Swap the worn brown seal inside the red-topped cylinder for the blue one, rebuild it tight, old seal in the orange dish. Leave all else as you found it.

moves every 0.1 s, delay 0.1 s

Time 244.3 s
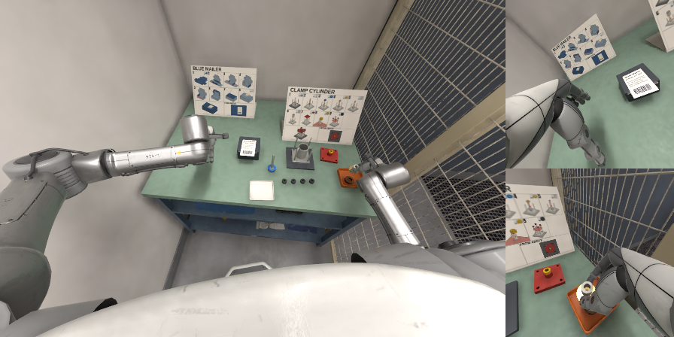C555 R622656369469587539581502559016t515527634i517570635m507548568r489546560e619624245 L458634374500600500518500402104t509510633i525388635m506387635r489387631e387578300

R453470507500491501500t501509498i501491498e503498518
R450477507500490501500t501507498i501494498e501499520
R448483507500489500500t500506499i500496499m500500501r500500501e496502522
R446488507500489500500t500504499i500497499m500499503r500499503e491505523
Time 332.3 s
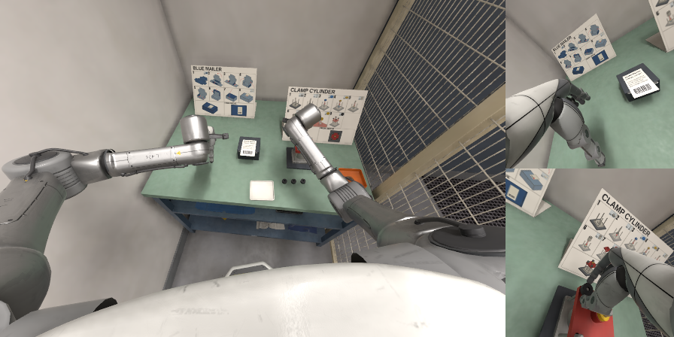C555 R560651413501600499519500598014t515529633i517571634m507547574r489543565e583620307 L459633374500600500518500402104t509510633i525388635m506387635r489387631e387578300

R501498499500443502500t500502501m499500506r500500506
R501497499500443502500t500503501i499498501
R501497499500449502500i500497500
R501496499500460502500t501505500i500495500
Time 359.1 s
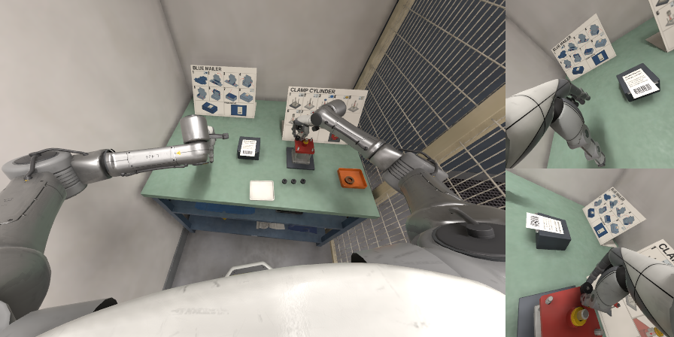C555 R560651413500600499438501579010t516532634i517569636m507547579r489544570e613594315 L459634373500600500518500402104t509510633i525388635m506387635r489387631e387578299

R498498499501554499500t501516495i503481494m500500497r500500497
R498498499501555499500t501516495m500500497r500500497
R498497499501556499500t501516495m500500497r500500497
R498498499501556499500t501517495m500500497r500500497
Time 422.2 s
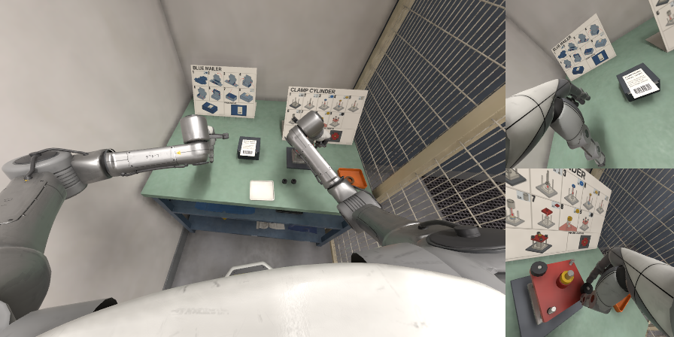C555 R576651393499600500586501551012t515531634i517571635m507547575r489544567e587623300 L459634373500600500518500402104t509510633i525388635m506387635r489387631e388578300

Rt500498501i500502500
hold
Rt500499500
Rt500499500m500500502r500500502
Rt500498500i499500500m500500504r500500503
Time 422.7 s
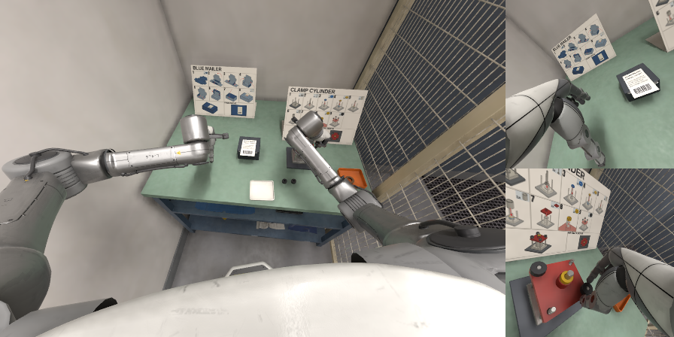C555 R576651393500600500586500551015t515529634i517573635m507547575r489544567e588623301 L459633374500600500518500402104t509510633i525388635m506387635r489387631e387578300

R501499500i499501500r500500503
Rr500500503
Rm499500502
hold
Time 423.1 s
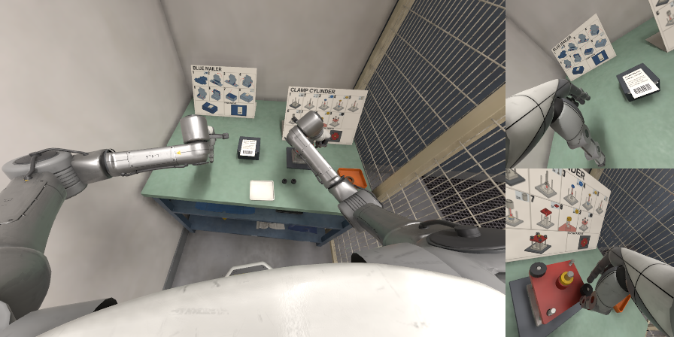C555 R576651394500600500586500551017t515527634i517574635m507547579r489544571e588623301 L459633374500600500518500402104t509510633i525388635m506387635r489387631e387578300

hold
Rt501503500i500497500
Rt501505500i500495500
Ri500495500
Rt500499500i500495500
Rt500506498i500494498m500500499r500500499
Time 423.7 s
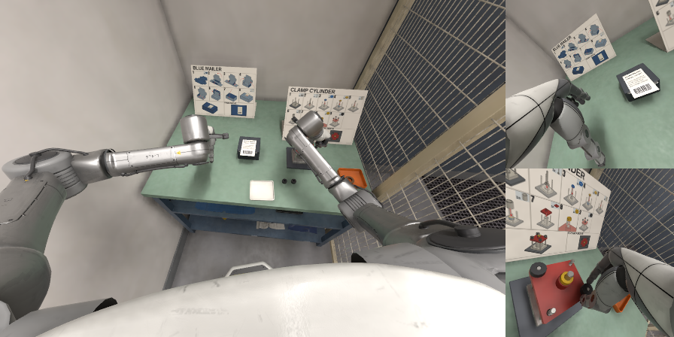C555 R576651394500600500586500551012t515530634i517570636m506547580r489544571e588623301 L459633374500600500518500402104t509510633i525388635m506387635r489387631e387578300

Rt501514496i501487496m500500497r500500497
Rt502519494i503484494m500500496
Rt502518495r500500497
R499498498500495500500t502519495i503483495m500500497r500500497
R499498498500486500500t501515496i501487496m500500497r500500497
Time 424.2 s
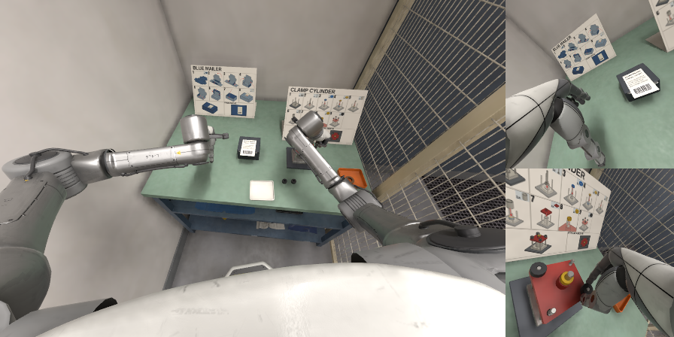C555 R576651394500600500586500551009t515532634i518568635m507547576r489544568e588623301 L459633374500600500518500402104t509510633i525388635m506387635r489387631e387578300

R500498499500474500500t500510497i500491497m500500497r500500497
R501498499500462500500t501512497i501487496m500500497r500501497
R500498498500455501500t501516495i502485495m500500497r500501497e547487481
R501499498500452501500t502519494i503483494m500500497r500501497
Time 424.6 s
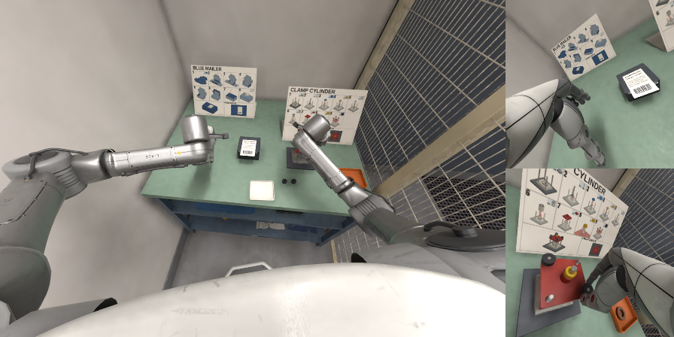C555 R576651394501600499563500577010t515532634i516568635m507547573r489544564e598622296 L459633374500600500518500402104t509510633i525388635m506387635r489387631e388578300

R501499498500452501500t502521493i504480493m500500497
R501498498500452501500t502523492i504478492m500501498r500501498
R501498499500452501500t502524492i503477492m500501498r500502499
R501499499500452502500t502524492m500501499
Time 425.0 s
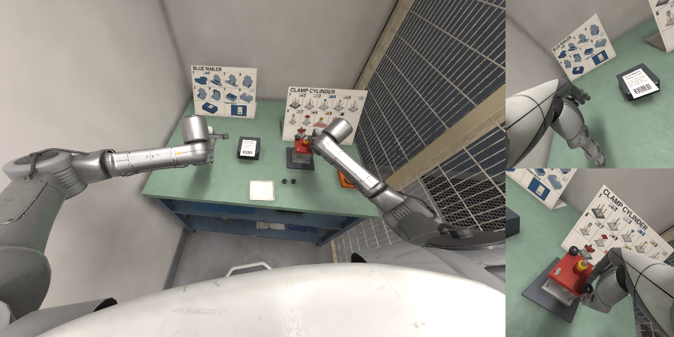C555 R576651394501600499498501600009t516532634i518568635m507547569r489545561e617613291 L459634374500600500517500402104t509510633i525388635m506387635r489387631e387578300

R501498499500458502500t501512497i502488497r499500500
R501498499500467502500t500501500i501500500m500499501r500499500
R501499499500479501500t500500499i501501500
R501499499500491501500t500500499
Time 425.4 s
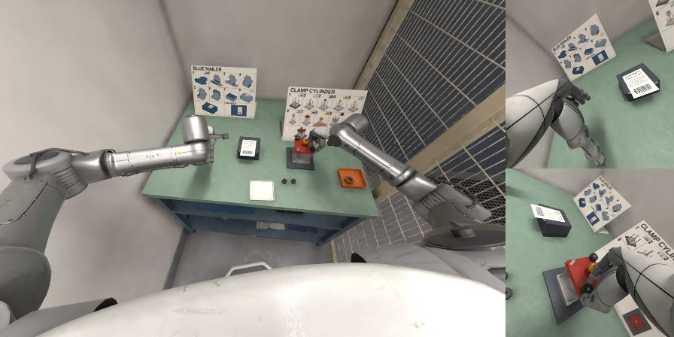C555 R576651394501600500442501581011t515531634i518568635m507548568r489546560e629598294 L459634374500600500518500402104t509510633i525388635m506387635r489387631e387578300

Rt500500499i500500499
Rt500499500i500501499
hold
R499498499t500499500
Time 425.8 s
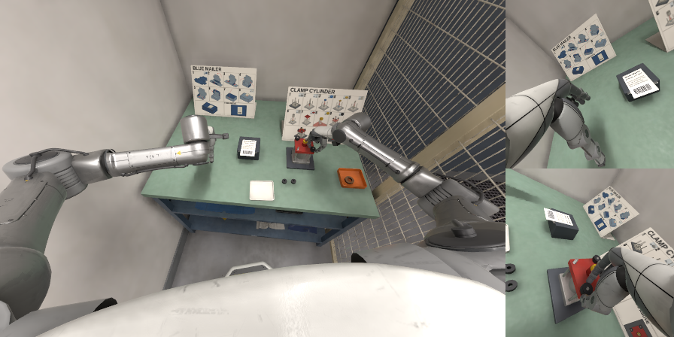C555 R576651394500600500436500576013t515530633i518571635m507547569r489546560e630596295 L459634374500600500518500402104t509510633i525388635m506387635r489387631e387578300

Ri501500500
hold
R498499498500499500500
Rt500499501i499501501m500500505r500498505
Ri498502501m500500507r500497507
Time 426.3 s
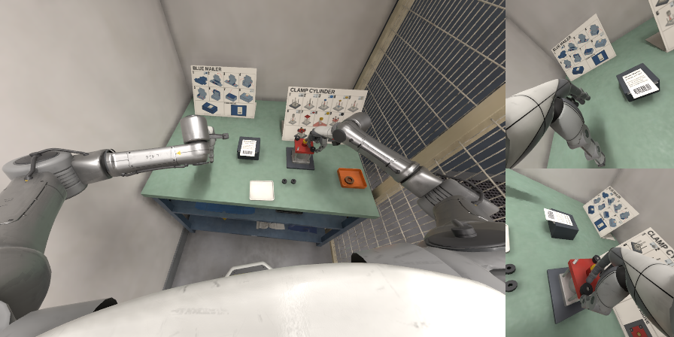C555 R576651394500600500435500576014t515529633i519571635m507547569r489546560e630596295 L459634374500600500518500402104t509510633i525388635m506387635r489387631e387578300

Rt500499501m500500507r500498507
Rt500501500i499499500m500500507r500500507
Rt501505500i500495500
Ri500495500
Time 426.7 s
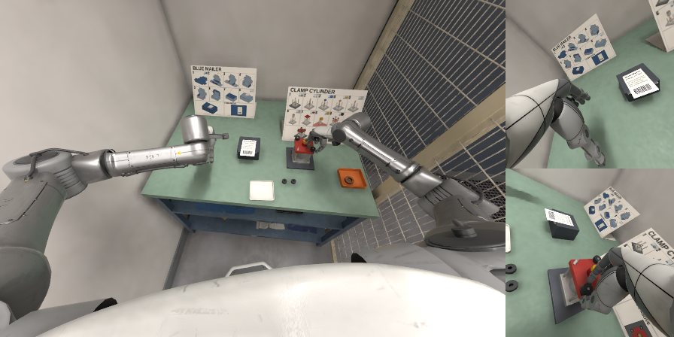C555 R576651394500600500435500576015t515528634i517573636m507547578r489543569e630596295 L459634374500600500518500402104t509510633i525388635m506387635r489387631e387578300

Rt501504500i500495500
Rt500506498i500494498m500500499r500500499
Rt501513496i502486495m500500497r500500497
R499498499500502500500t502520494i503481493m500500496r500500497
